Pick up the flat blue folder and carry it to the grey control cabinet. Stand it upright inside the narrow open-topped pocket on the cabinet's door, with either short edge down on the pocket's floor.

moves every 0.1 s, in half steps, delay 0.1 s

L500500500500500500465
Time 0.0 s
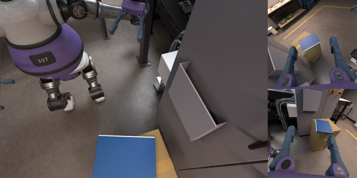C562 R369648323596527494491510401100e267689357 L490609363469545417407502536100e505652452

L499512493498502497500
L498530481493504491500
L496550468489504486500
L495566461487506483500
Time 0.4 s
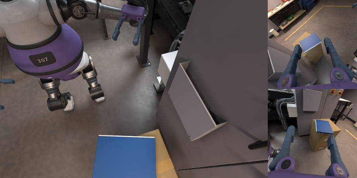C562 R369648323596527494491510401100e267689357 L489616359470543415408510538065e503658451

L493576455484506479500
L492586451482506476500
L489592450480506475500
L488594451480506475500
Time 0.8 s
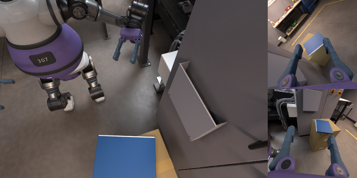C562 R369648323596527494491510401100e267689357 L487634348472537411414531540065e494674450

L486594455480504475500
L483594458479502473500
L481594459481502472500
L479594460481500472500
